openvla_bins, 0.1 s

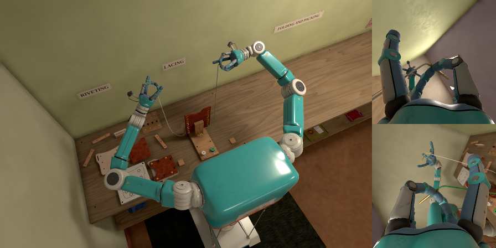R 172 -303 1193, -91 40 -10, 32 83 45, 0, tips 0 -6 111, 79 0 120, 0 7 112, -79 0 121. L -149 -199 1107, 45 -87 -21, -74 -23 -63, 0, tips 0 6 111, 79 0 120, 0 -7 111, -80 0 120. Base. Camera 1379, -5 -54 -84

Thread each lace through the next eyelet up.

128 128 128 128 128 128 0 128 128 128 128 128 128 128 128 128 128 128 128 132 132 135 124 123 140 0 128 128 128 128 128 128 128 128 128 128 128 128 128 128 128
